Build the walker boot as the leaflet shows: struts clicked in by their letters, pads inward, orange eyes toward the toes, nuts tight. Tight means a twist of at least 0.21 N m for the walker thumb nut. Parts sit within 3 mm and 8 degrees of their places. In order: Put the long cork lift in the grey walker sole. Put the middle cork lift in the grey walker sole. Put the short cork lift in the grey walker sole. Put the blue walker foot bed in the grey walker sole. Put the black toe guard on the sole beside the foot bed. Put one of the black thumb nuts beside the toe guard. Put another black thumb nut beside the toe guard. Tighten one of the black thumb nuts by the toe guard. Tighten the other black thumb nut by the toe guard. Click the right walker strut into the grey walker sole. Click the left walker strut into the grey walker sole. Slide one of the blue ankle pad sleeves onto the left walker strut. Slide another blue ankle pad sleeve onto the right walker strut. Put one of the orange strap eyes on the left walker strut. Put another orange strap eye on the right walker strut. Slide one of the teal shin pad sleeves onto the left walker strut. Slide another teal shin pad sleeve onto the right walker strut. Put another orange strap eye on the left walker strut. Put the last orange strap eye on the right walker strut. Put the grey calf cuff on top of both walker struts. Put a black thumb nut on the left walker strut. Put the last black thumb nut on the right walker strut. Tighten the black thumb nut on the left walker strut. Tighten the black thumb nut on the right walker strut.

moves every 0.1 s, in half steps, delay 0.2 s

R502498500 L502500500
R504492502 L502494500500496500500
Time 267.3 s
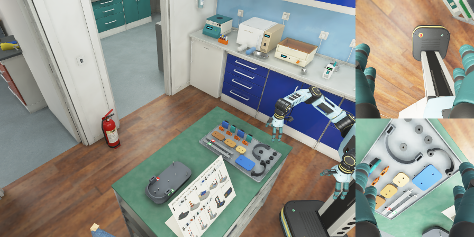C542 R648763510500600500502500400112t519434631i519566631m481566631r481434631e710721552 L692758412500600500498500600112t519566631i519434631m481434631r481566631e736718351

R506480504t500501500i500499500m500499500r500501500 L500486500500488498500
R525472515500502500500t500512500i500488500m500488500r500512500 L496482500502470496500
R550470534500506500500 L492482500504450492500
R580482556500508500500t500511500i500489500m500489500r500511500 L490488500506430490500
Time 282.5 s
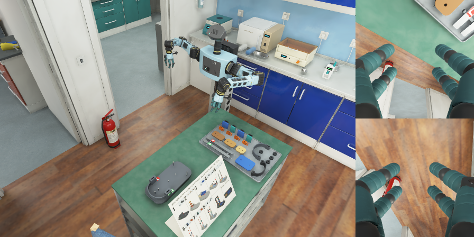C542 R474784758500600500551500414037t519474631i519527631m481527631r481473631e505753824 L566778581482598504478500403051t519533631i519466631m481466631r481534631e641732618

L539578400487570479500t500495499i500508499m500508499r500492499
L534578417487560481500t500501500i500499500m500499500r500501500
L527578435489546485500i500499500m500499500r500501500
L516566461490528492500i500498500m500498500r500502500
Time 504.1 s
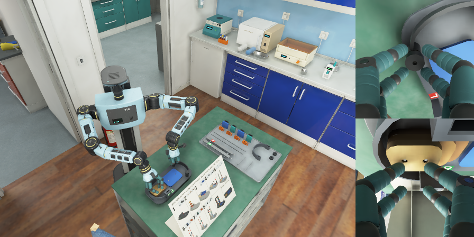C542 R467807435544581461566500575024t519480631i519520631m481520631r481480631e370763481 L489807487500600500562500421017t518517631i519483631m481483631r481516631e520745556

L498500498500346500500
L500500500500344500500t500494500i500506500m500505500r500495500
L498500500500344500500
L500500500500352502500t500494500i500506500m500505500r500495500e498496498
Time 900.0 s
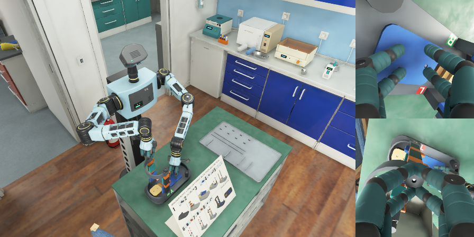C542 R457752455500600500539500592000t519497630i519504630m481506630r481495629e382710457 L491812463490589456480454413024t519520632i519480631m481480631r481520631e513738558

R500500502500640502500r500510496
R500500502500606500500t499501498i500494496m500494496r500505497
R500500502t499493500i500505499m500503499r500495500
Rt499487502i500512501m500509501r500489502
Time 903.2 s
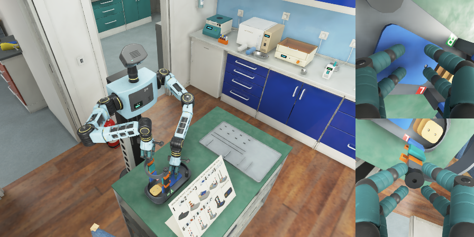C542 R457752454500600500491500400017t518484631i519517631m481517631r481483631e383714457 L491812463490589456480455413024t519520632i519480631m481480631r481520631e513738558

R500500502500346500500t500506500i500495500m500495500r500505500
R500498502500344500500
R500498502500352500500t500506500i500495500m500495500r500505500
R502500502500394500500t500506500i500495500m500495500r500505500
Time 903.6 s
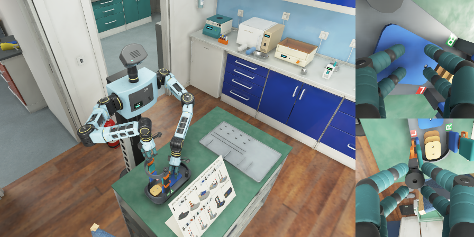C542 R457752454500600500578500437010t518487631i519514631m481514631r481486631e383715457 L491812463490589456480454413024t519520632i519480631m481480631r481520631e513738558

R502500502500440500500t500506500i500495500m500495500r500505500
Rt500506500i500495500m500495500r500505500
Ri500494500m500495500r500503500
Rt500502499i500496499r500502499
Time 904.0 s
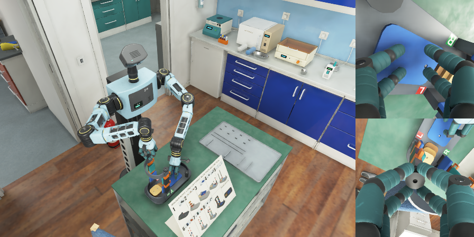C542 R457752454500600500598500479001t518492632i519510631m481510631r481490631e383716456 L491812463490589456480454413024t519520632i519480631m481480631r481520631e513738558

Rt500507497i500492497m500492497r500509497
Rt500511495i500486493m500486493r500515493
Rt500513494i500482491m500482491r500519491 Lm500488502
R502502500r500516492
hold
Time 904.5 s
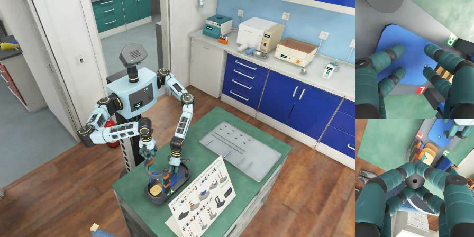C542 R457752454500600500598500480000t519495631i519507631m481507631r481494631e383716456 L491812463490589456480455413024t519520632i519480631m481480631r481520631e513738558

hold
hold
hold
R502500502500508500500 Li500489502
R502500502500550500500
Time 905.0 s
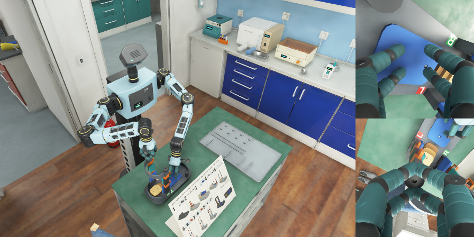C542 R457752454500600500598500480000t520498630i519505631m481503630r481497630e383716456 L491812463490589456480454413024t519520632i519480631m481480631r481520631e513738558

R502500502500598500500
R502500502500634502500e504494500
R502500502500650502500
R502500502500654500500
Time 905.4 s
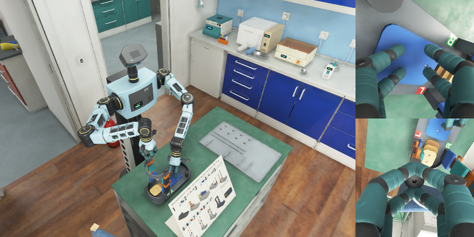C542 R457752454500600500581500442000t520498630i519505630m481503630r481497630e383716456 L491812463490589456480455413024t519520632i519480631m481480631r481520631e513738558

R502500502498656500500e496490502
R502500502498656500500
R502500502500656500500
R502500502500656500500
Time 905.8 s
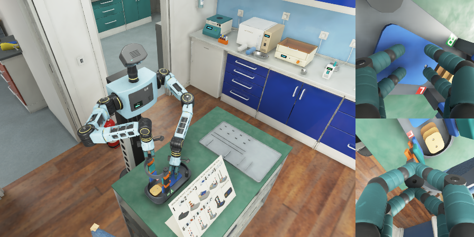C542 R457752454500600500519500402000t520498630i519505630m481503630r481497630e383715456 L491812463490589456480455413024t519520632i519480631m481480631r481520631e513738558

R502500502500656500500
R502500502500656500500
R502500502500656500500e498490502
R502500502500656500500
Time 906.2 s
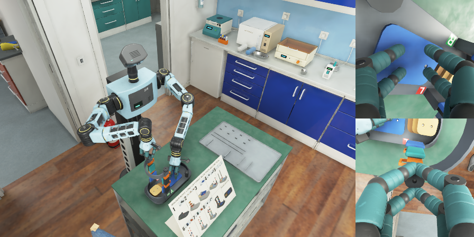C542 R457752454500600500436500423000t520498630i519505631m481503630r481497630e383714457 L491812463490589456480455413024t519520632i519480631m481480631r481520631e513738558

R502500500500656500500
R502500500500656502500
R502500500500656502500
R502500502500654502500
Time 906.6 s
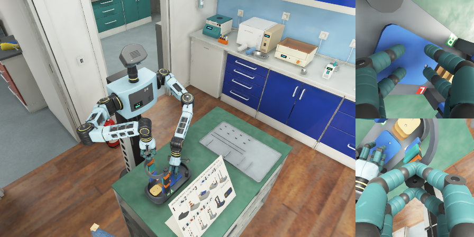C542 R457752454500600500401500512000t520498630i519505631m481503630r481497629e382712457 L491812463490589456480454413024t519520632i519480631m481480631r481520631e513738558

R500500502500654500500 Lm500488503
R500500502500656500500m500488494e498488502
R500500502500656500500
R502500502500656500500m500488493
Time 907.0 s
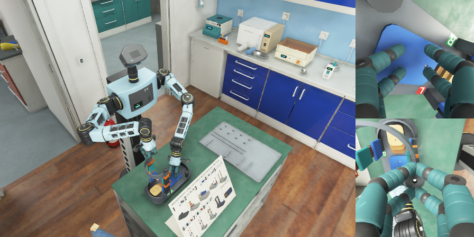C542 R457753454500600500445500584000t520498630i519505631m481503630r481497629e382712457 L491812463490589456480455413024t519520632i519480631m481480631r481520631e513738558

R502500500500656500500i500486493
R502500500500656500500
R502500502500656500500i500485492
R502500502500656500500
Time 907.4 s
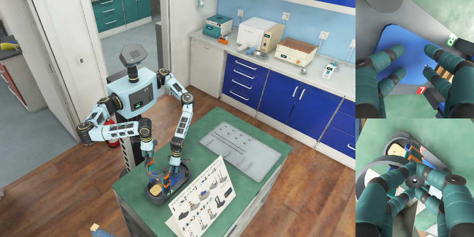C542 R457753454500600500530500595000t520498630i519505631m481503629r481497629e382710457 L491812463490589456480455413024t519520632i519480631m481480631r481520631e513738558

R500500502500648500500i500485492e502490502
R500500502500606500500t499503497i500491495m500494496r500506496
R500500502500560500500t499493500i500503499m500505500r500495500
Rt499486501i500511501m500512502r500487502
